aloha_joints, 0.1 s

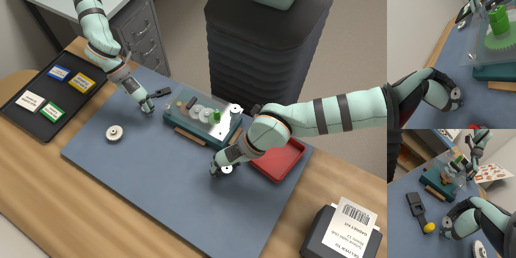R joints 55 58 -76 96 106 -41 -28, 444 -160 854, 0 0 -100, 27 96 0, 27, tips 13 19 105, 18 60 106, 3 58 106. L joints 58 54 -79 99 58 -41 45, 486 141 854, 0 0 -100, -77 64 0, 27, tips 13 -19 105, 18 -59 105, 3 -58 105. Torso joints 313. Base. Camera 734 285 1558, -37 -34 -86, -55 83 -10
[1.018, 0.939, -1.387, 1.725, 1.020, -0.715, 0.784, 0.34, 0.013, -0.019, 0.105, 0.018, -0.059, 0.105, 0.003, -0.058, 0.105, 0.967, 1.015, -1.330, 1.678, 1.842, -0.708, -0.482, 0.33, 0.013, 0.019, 0.105, 0.018, 0.060, 0.106, 0.003, 0.058, 0.106, 0.313, 0.000, 0.000, 0.000]

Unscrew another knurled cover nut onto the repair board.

[1.072, 0.972, -1.414, 1.749, 1.117, -0.690, 0.681, 0.42, 0.013, -0.016, 0.105, 0.018, -0.061, 0.105, 0.003, -0.062, 0.105, 0.986, 1.044, -1.320, 1.715, 1.871, -0.739, -0.479, 0.44, 0.013, 0.015, 0.105, 0.017, 0.064, 0.105, 0.003, 0.063, 0.106, 0.313, 0.000, 0.000, 0.000]
